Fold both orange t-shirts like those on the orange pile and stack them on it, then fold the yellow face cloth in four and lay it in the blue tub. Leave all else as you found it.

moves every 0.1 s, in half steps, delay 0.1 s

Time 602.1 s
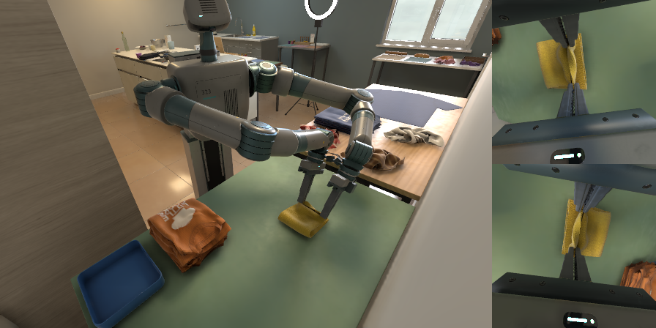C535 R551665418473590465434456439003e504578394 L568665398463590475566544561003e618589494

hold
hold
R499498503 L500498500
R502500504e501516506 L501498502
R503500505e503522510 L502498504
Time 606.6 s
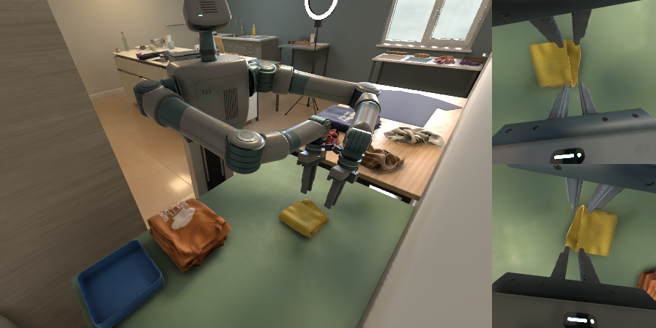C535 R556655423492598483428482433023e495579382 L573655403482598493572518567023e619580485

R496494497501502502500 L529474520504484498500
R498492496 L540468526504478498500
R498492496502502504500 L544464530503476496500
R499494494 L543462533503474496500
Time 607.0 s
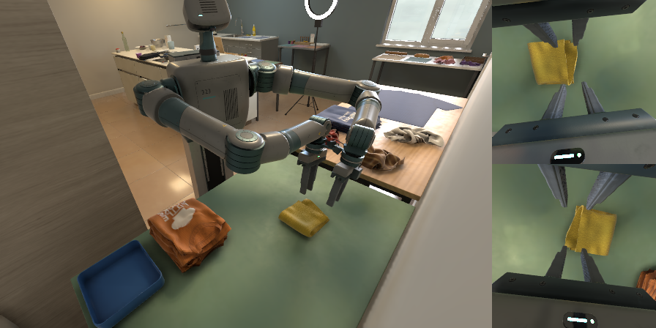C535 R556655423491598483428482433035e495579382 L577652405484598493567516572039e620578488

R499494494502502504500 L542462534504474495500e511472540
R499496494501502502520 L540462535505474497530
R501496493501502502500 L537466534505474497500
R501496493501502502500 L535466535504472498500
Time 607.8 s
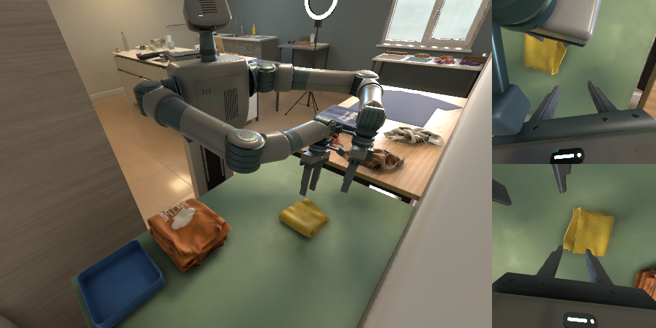C535 R556654420488598485427481434055e495579382 L590642416489599492543512590069e622571502

R505500484501500502500 L521468546506464499500
R506502483 L517468548504462500500
R506502483501500502500 L515470549504462500500
R508502482 L514470550504462500500
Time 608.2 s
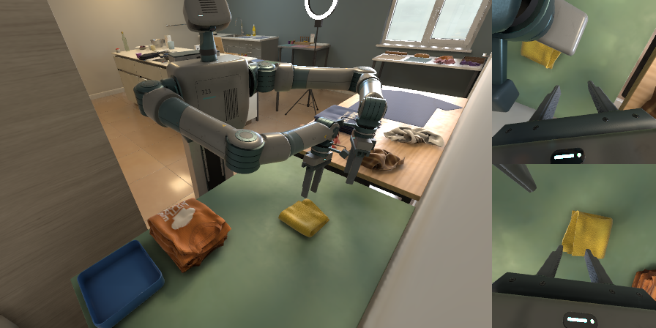C535 R557654418487598485427480434055e495579382 L594637423491599493524509597069e623568509

R506502483501500502500 L510470547504464500500
R507502484 L507472546504464500500
R506504485501502502500 L505474545505464497500
R505504488501502502503 L504478544505462497520
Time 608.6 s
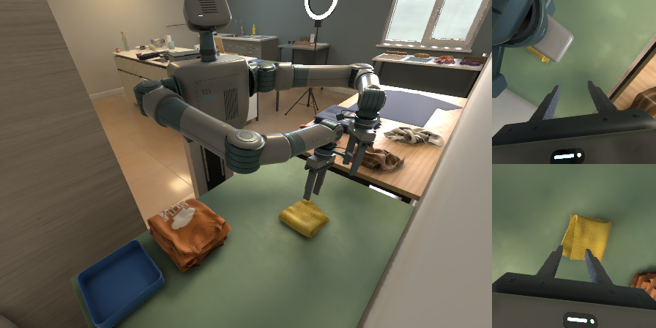C535 R559655415486598486428480434055e495579382 L596632430492599493503507600069e623566517

R503504489 L502480540505462497500
R501504490 L500482537504462500500
R501504493 L498484533504464500500
R501506493 L497484531504464500500
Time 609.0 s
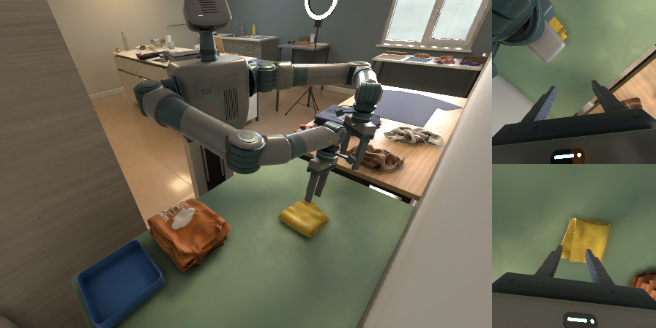C535 R560656413485598487427480434058e496580382 L597630437495600494483505598089e622565523

R502506495 L495486532505464497500e499488519
R502506495 L493486533505464497500
R500508496 L493488533505462497500
R500508496 L491488533505462497500
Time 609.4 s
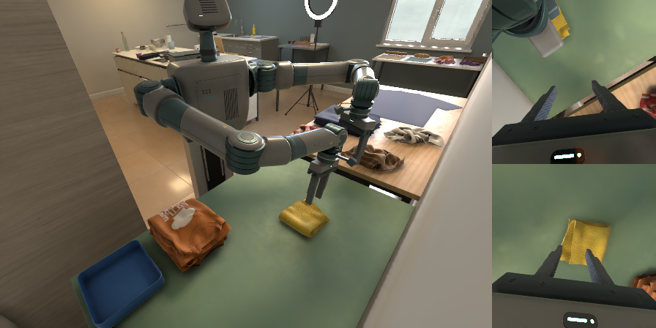C535 R561657412485598487427480434058e495580382 L597628442497600495463503593089e622564526

R500510496 L490488531505462497500
R500510496 L487490530505464497500
R498512496 L484492529505464497500
R499512498 L483494528505464497500
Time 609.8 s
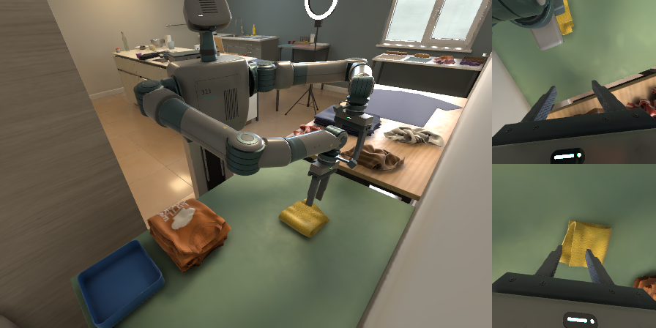C535 R561659411485598487427480434058e495581383 L596626447499600498445501583089e621563529

R497510499 L484494525504468498500
R497508499 L487494518504474498500
L491496512
L494498506502492499500
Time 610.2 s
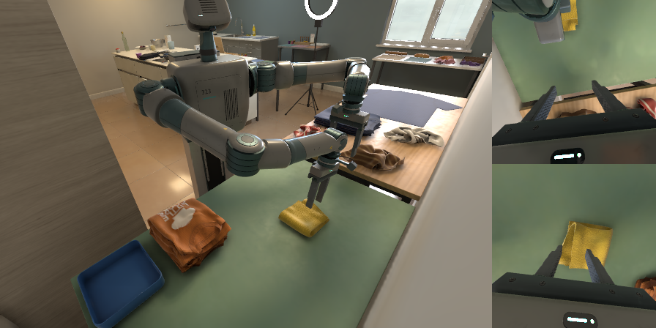C535 R561661411485598486427480434058e495582383 L594625451501600500430501572089e621563531

R498500501
hold
hold
hold
R497496499501492502493e501494502
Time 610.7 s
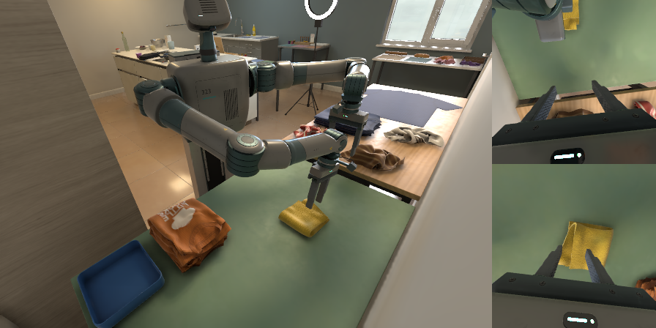C535 R561661411485598486427480434058e495583383 L594625451501600500428500569089e621563531

R496492497503486501500e502492499
R496488493507476501500e494486489
R497486490510468501500
R497486486513464502500
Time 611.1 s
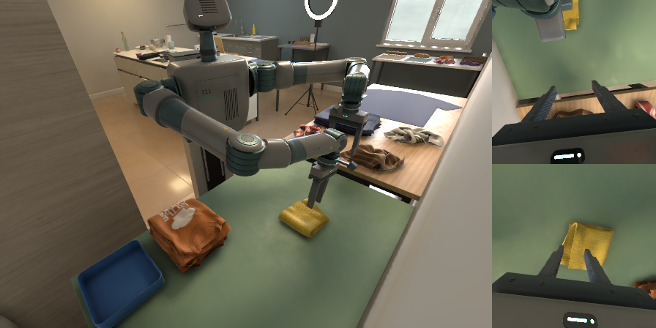C535 R561661410485598487432480430051e495582382 L594625451501600500428500569089e621563531

R497486486513460502500
R497486486513460502500
R498486488513460502500
R497488486513462502500
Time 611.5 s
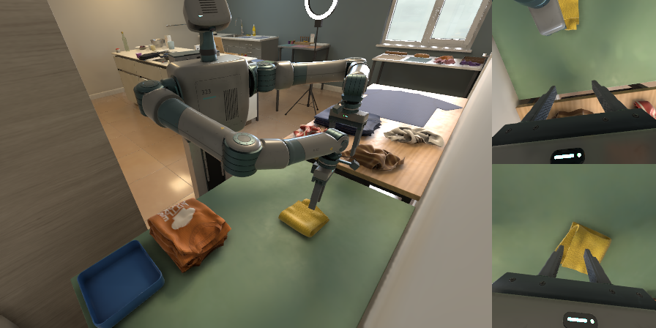C535 R561659408486599491448485416051e493580380 L593625451501600500428500569089e621563531

R497490486513462502500
R497490486513462502500
R498492488513460502500
R498494488513460502500
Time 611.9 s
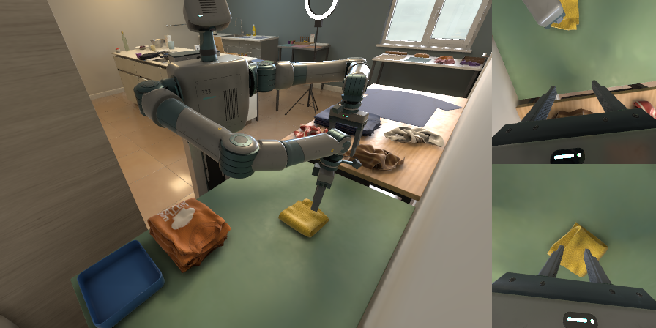C535 R561657406486599495467490406051e491580378 L593625451501600500428500569089e621563531

R497496486512460500494
R497496486513462499500
R497496486512462498500
R497496486512462498500
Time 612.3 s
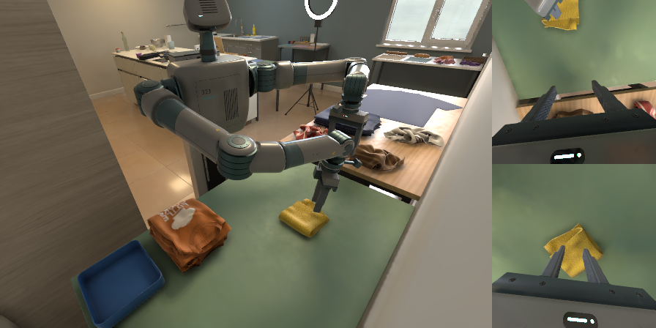C535 R561657403486599498489497401045e490580376 L594625451501600500428500569089e621563531

R497498486512460498500
R496500484512460498500e491500491
R496500484512462498500
R498500483512462498500
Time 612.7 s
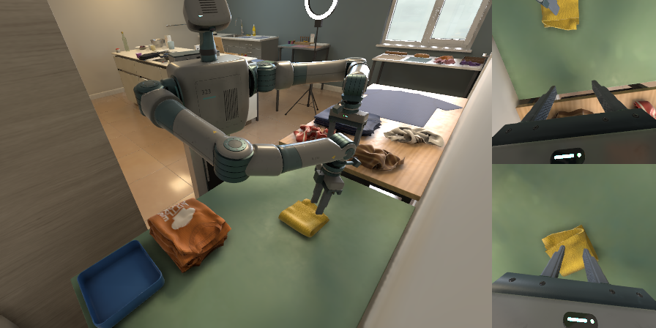C535 R561657401487599503511504401045e488581374 L593625451501600500428500569089e621563531

R498500483512462498500
R498500483514460497500
R496502484514460497500
R496502484514462497500
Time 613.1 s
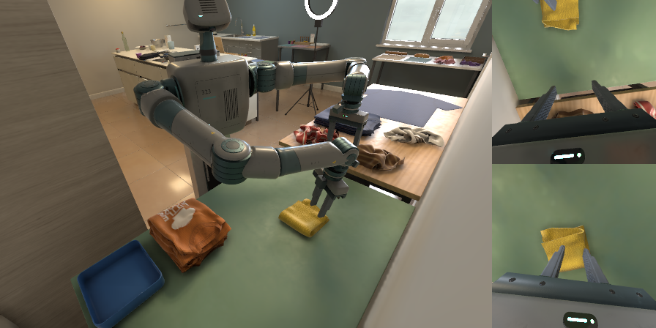C535 R561657398487599507531511406045e487581373 L593625451501600500428500569089e621563531

R497502486511462496500
R498502485511462496500
R498504485511462496500
R498508485511466499500
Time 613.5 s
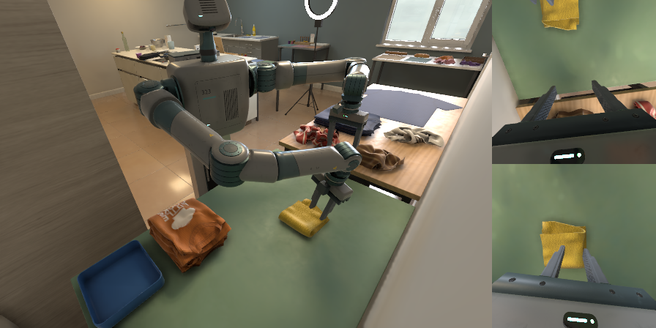C535 R561658396487598512551517416045e486582372 L593625451501600500428500569089e621563531

R497512486508470498500
R496520489506480499500
R497524490
R496518493
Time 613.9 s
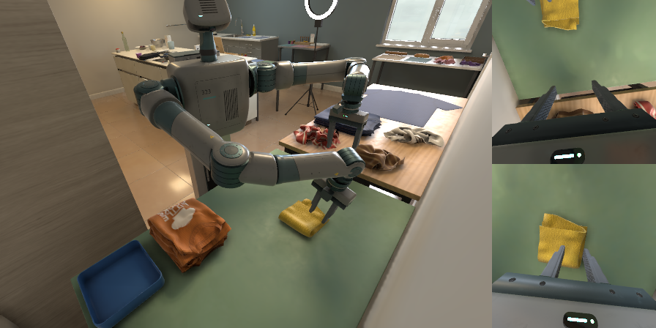C535 R561660393486598515565521427045e486584373 L594625451501600500428500569089e621563531

R498510496
hold
hold
hold
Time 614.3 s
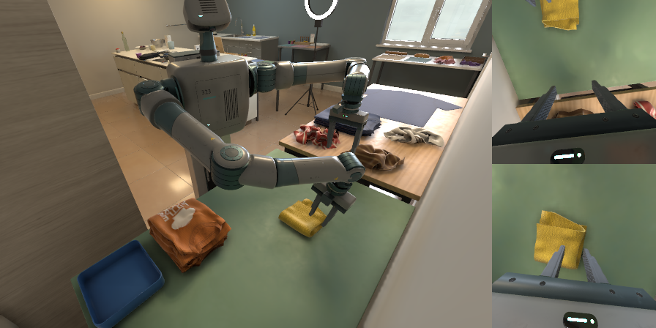C535 R561662392485598515566521428045e486586373 L594625451501600500428500569089e621563531

R496504502
R496510502
R496518502e501506506
R497522499
R497526499
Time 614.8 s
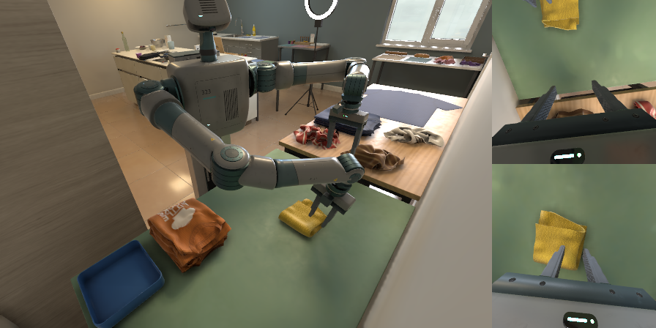C535 R561664392485598515566521428045e486586374 L593625451501600500428500569089e621563531

R498528501
R498526501499500498500
R498520501
hold
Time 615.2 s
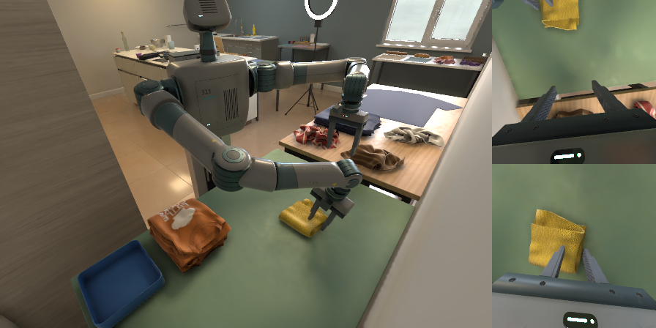C535 R561669392485598515566521428045e486588375 L594625451501600500428500569089e621563531

hold
hold
R496500502
hold
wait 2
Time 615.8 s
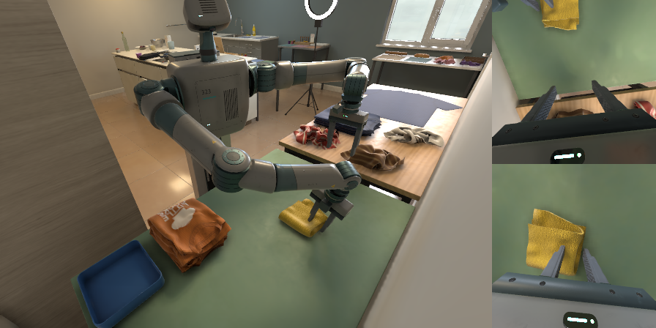C535 R561670392486598515566520428045e486589375 L594625451501600500428500569089e621563531

hold
R496504500
R496508500
hold
R498502501
hold
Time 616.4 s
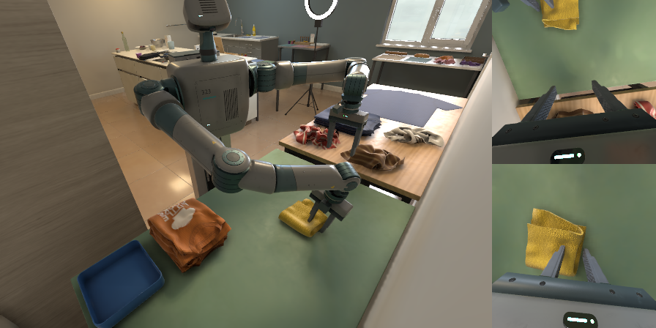C535 R560671392486598515566520428045e486590375 L593625451501600500428500569089e621563531

R498500501
R496502502
R496504502500502500492
R495504503
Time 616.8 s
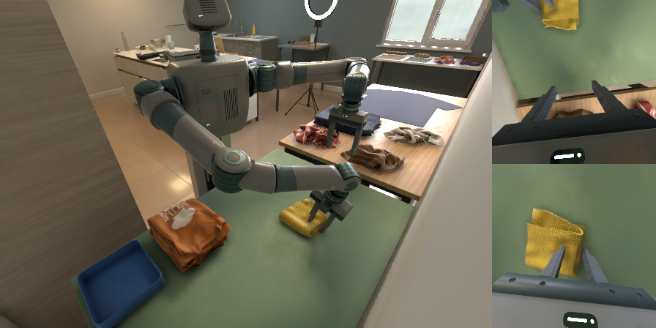C535 R561671392486598515566521428045e486590375 L593625451501600500428500569089e621563531

R495502503499500498492
R493502504499500498500
R493504504499500498490
R493504504
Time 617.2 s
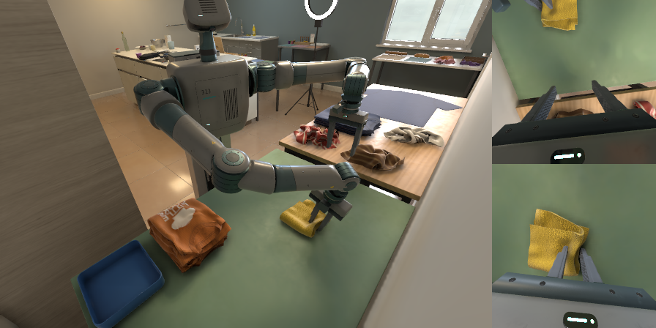C535 R560671393486598515566521428023e486590375 L593625451501600500428500569089e621563531

R493504504500500500491
R492504507
R491504505499500498492
R492504507499500498492
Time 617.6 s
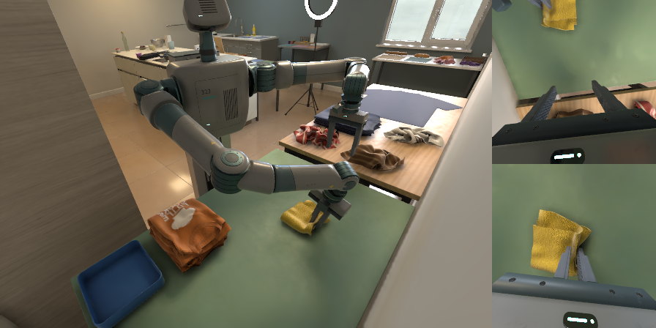C535 R559671394486598516566521428013e485590374 L593625451501600500428500569089e621563531

R491504505499500498493
R493504504500500500494
R495506503500500500494
R495506503500500500495
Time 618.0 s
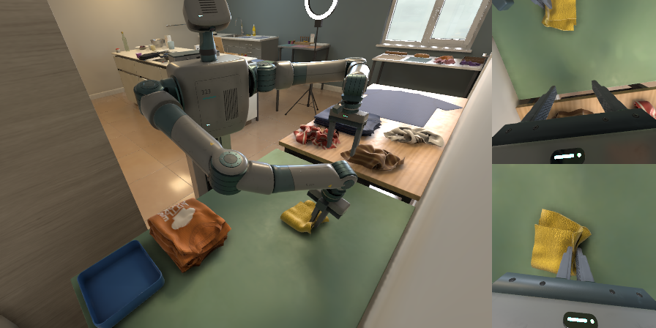C535 R559671394486598515566520428010e484590373 L593625451501600500428500569089e621563531

R496506502500500500495
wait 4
R496494502501500502500
R495488503504500503500
R493478504506500506500
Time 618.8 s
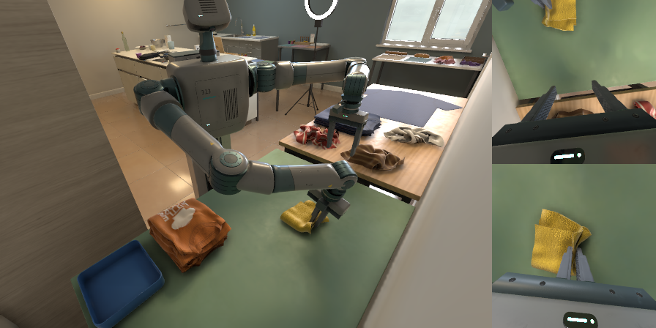C535 R559671394486598515566521428010e485590374 L593625451501600500428500569089e621563531

R493468504508502507500
R491460505509502509500
R489456506509500509500
R489456509509500509500
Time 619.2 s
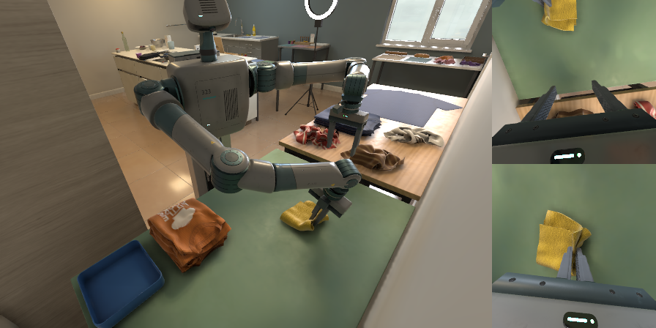C535 R558667395483597519565526428009e485589374 L594625451501600500428500569089e621563531

R487456509510500510500
R488456511510500510500
R485456510510500510500
R483456511509500509500
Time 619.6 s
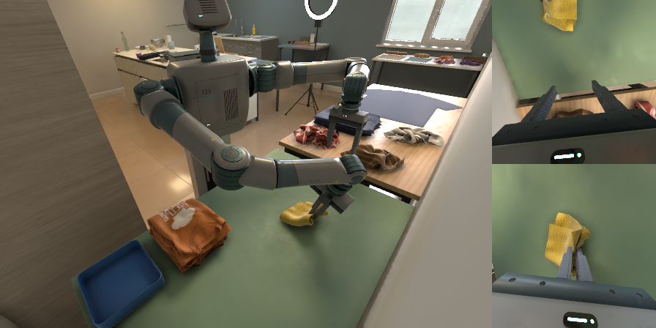C535 R557660396478595524563532430009e487586374 L593625451501600500428500569089e621563531

R483456511509500509500
R482456512508500507500
R481458511508500507500
R479458512508500507500e500480496
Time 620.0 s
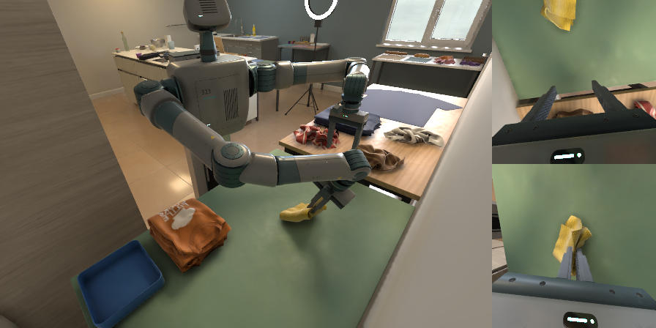C535 R555653398474592528562538432009e487584374 L593625451501600500428500569089e621563531

R478458510508500507500
R478458510508500507500
R477460508507500508500
R476462506506500506500
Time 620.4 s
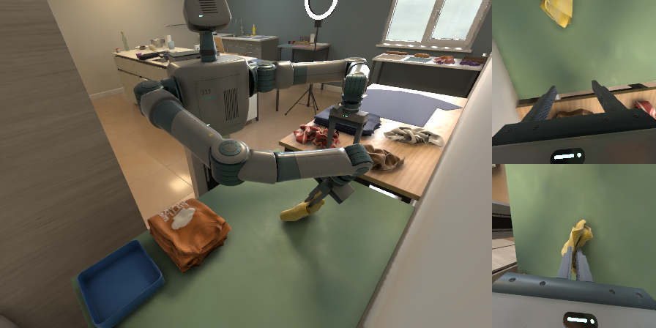C535 R552647399471590532561543433009e486581372 L593625451501600500428500569089e621563531

R477462504506498506500e494478494
R475464500e493468488
R473466497505496504500e491466489
R471468493
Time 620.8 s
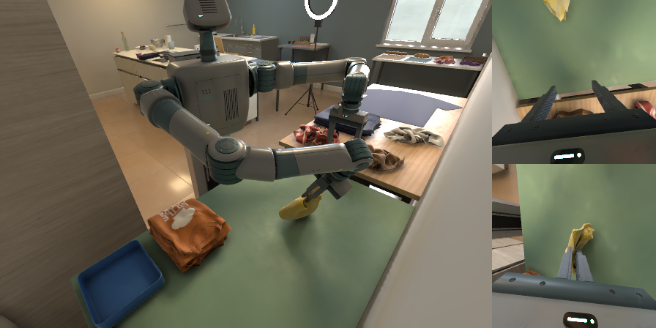C535 R549641400468588534560547435009e485578370 L594625451501600500428500569089e621563531

R468468488504498503500
R464468485504498503500e482476480
R464470484504496503500e482464480
R468472483
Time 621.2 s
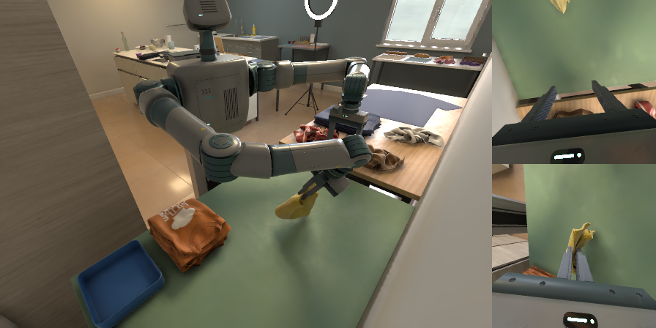C535 R544637398467588535560548436009e482574367 L594625451501600500428500569089e621562531

R474478487
R482484492
R488492495501500502500
hold
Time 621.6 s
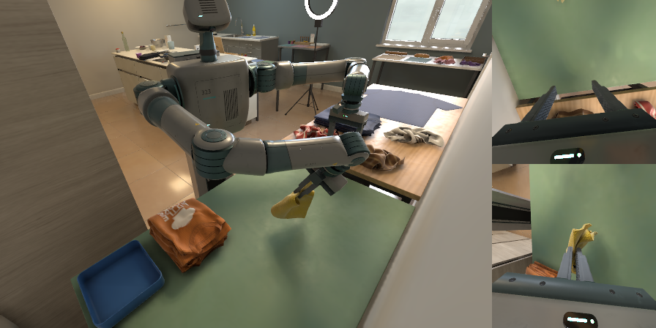C535 R540633396466587535561549438009e478569364 L593625451501600500428500569089e621563531

R496498502
hold
hold
hold
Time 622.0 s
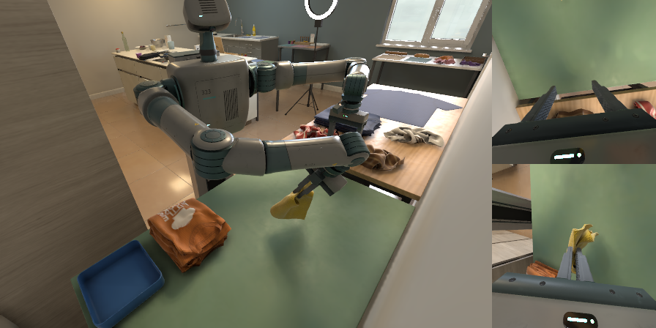C535 R540633395465587536560550438009e478569364 L594625451501600500428500569089e621563531

hold
hold
hold
hold
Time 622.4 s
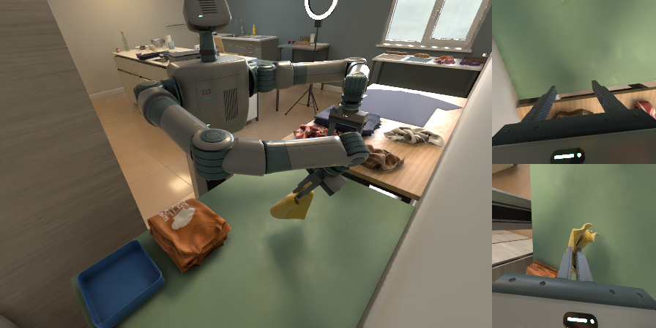C535 R540633396465587536560550438009e478569364 L593625451501600500428500569089e621563531

hold
hold
hold
hold
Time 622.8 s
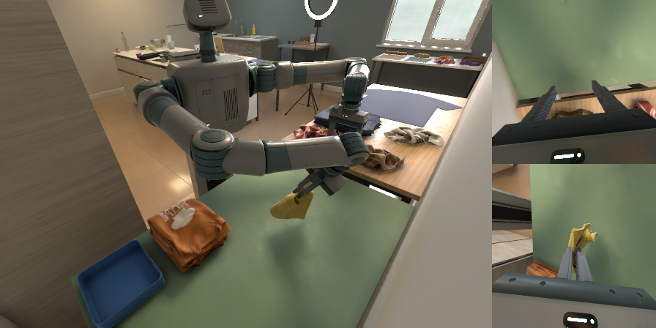C535 R540633396465587536560550438009e478569364 L593625451501600500428500569089e621563531

R485496490
R474492478
R457490460503498501500e469488476
R444486449e460470469 L496496500
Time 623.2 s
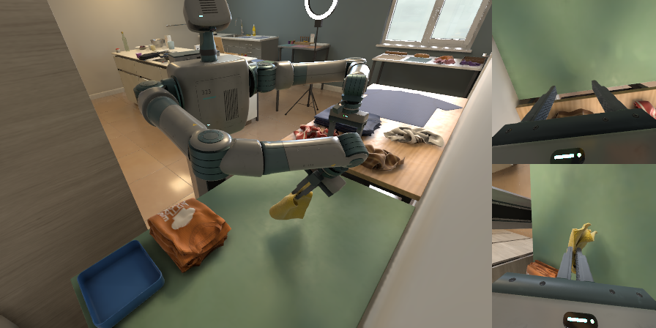C535 R538633394465587536560550438009e477569363 L594625451501600500428500569089e621563531

R435486440504498503500e451466465
R432484439
R430486440502498504500
R432484439502496504500
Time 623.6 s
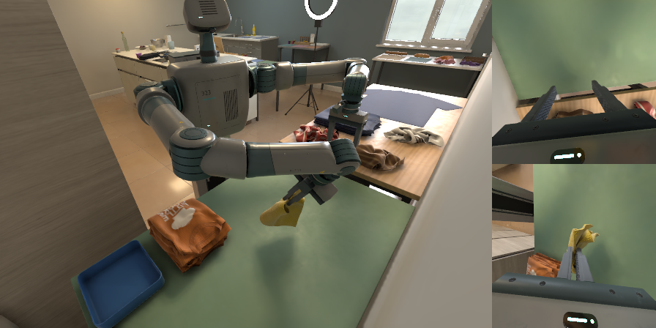C535 R529631384465586536561551439009e469564357 L593625451501600500428500569089e621563531

R430486440e449476473
R429488438e447466474
R429488438503498501500e445466475
R429490438503498501500e444484476
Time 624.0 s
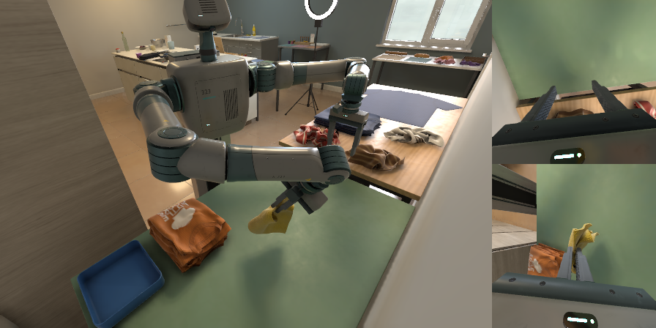C535 R518629375463585536561552440009e459561352 L593625451501600500428500569089e621563531

R430488440e445490478
R430488440501496502500e446482482
R430490440e453472485
R429490438502498504500e457474487
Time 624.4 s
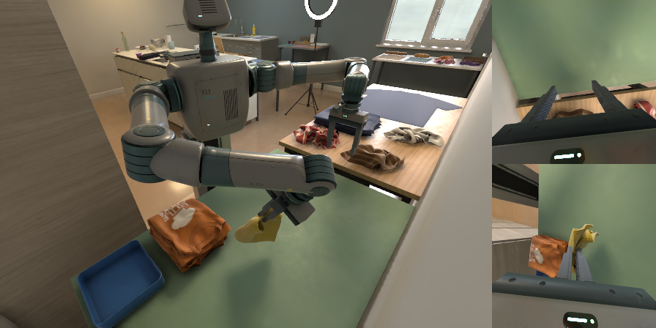C535 R507627365462585537562553441009e449558348 L593625451501600500428500569089e621563531

R429490438
R427490438
R427492438e448490488
R425492439e454474491
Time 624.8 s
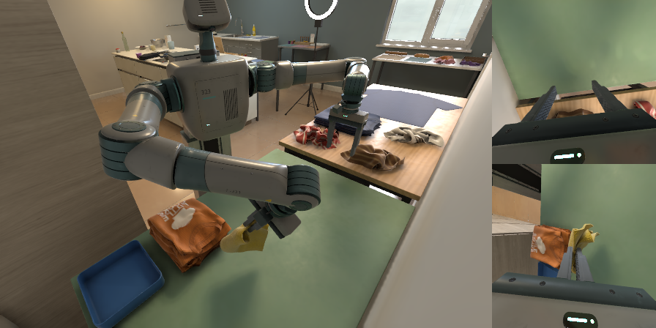C535 R497626355461584537561554442009e441554346 L593625451501600500428500569089e621563531

R427492438501500502500e458474494
R428490439e458482494
R428492439e459494493
R426492440501498502500e458498494
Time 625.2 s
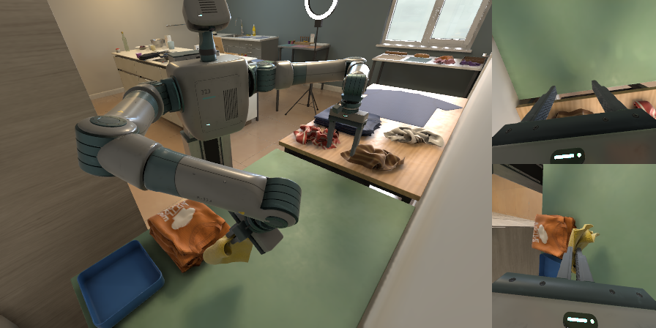C535 R485625345461584538561554442009e433550344 L593625451501600500428500569089e621563531

R425494443502498504500e467486498
R425494443e468482500
R427492447e468484500
R427492447501500502500e465492499
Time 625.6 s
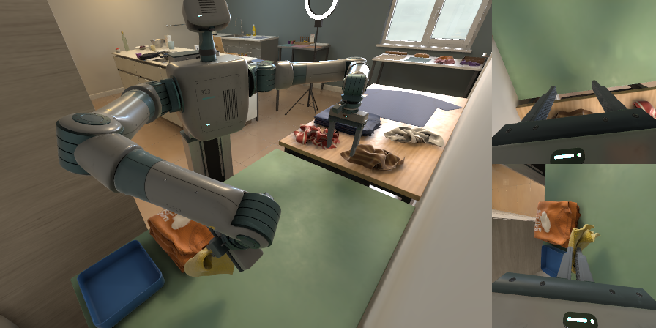C535 R474625336460583538560555443009e425548343 L593625451501600500428500569089e621563531

R426492449
R426494452
R420492455
R415492458501500502500
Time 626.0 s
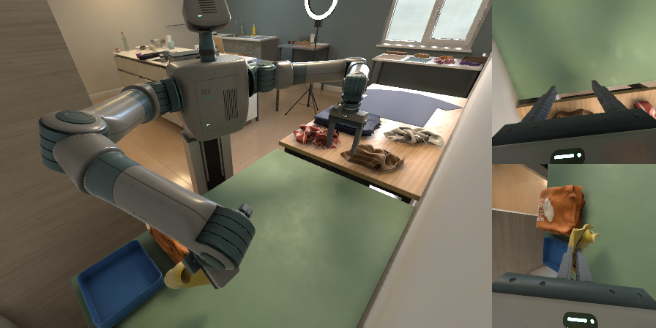C535 R463624327460583539560556443009e419547343 L593625451501600500428500569089e621563531

R408492462e447502499
R403492465e442498502
R399492471501498502500e440496503
R400492480e437496505
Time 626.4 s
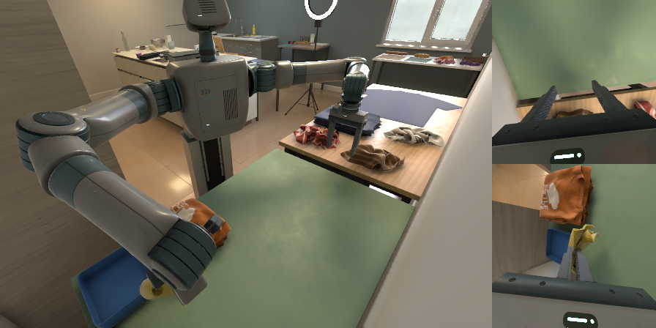C535 R449623321460583539560556443009e409547343 L593625451501600500428500569089e621563531

R400494489e433496507
R405494498502500504500
R414494509
R421496518
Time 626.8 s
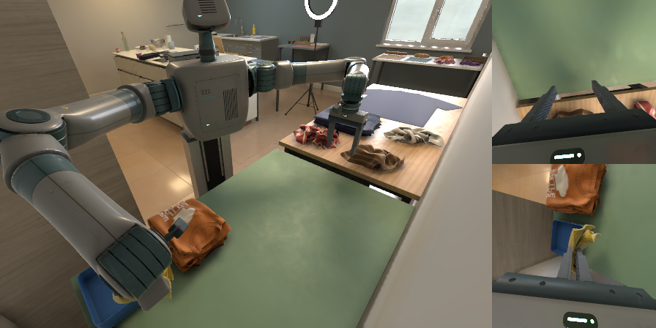C535 R433622319459582539560557443009e397546344 L593625451501600500428500569089e621563531

R427498529503500501500
R431498536503500501500
R430498543e429498521
R429498549e428496523
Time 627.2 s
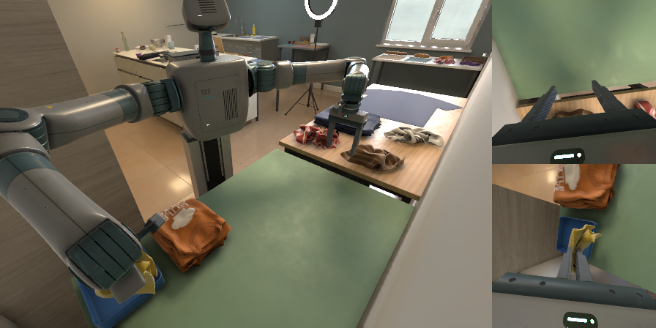C535 R422622323458582540560557444009e385546347 L593625451501600500428500569089e621563531

R427498554
R424496558504500503500
R423498563
R424498565
